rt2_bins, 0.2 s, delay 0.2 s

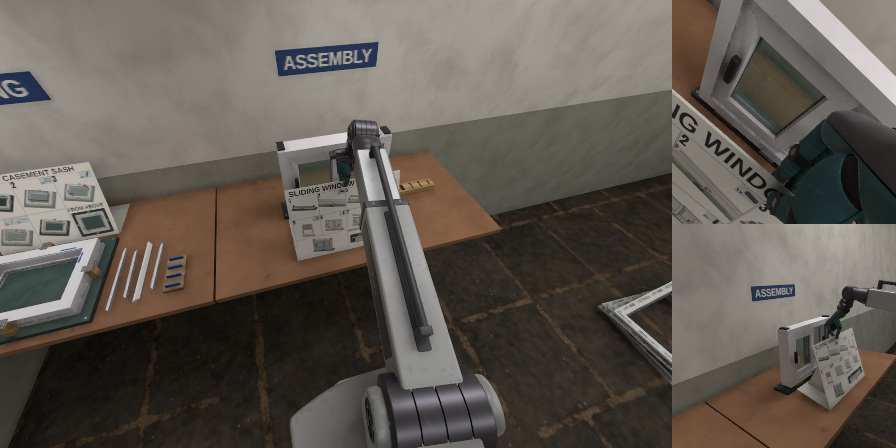R 726 -66 284, -19 1 -98, 98 9 -19, 0, tips 14 40 121, 23 52 120, 6 51 123, -8 29 64, -17 31 56. Base. Head -15 48. Camera 31 150 873, 65 -17 -74, -26 -97 0

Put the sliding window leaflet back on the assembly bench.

0 142 128 123 128 140 128 255 128 128 128 128 128 128 128 128 128 128 128 128 128 128 128 128 128 128 128 128
